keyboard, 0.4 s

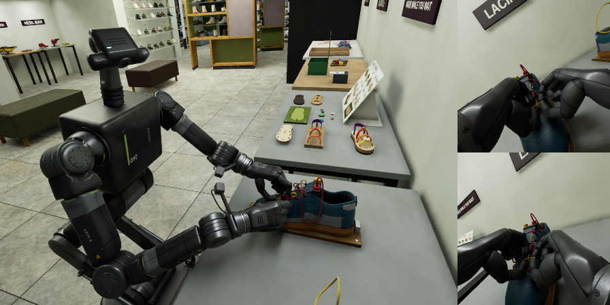R 119 516 629, 51 36 79, 85 -34 -39, 0, tips 18 37 106, 19 53 107, 7 44 66, -10 42 59, -22 41 53. L 125 516 641, 44 84 -33, -81 53 27, 5, tips 18 -33 106, 18 -62 108, 6 -44 74, -10 -40 66, -21 -39 58. Base. Camera 607, -3 47 88, 100 6 0

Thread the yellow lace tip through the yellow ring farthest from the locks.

R> a7 r2 s19 k1 q1 L> a8 r18 w8 k1 e1 j1 x2 thumb 0 -3 -1 index 0 3 -1 middle 0 0 -1
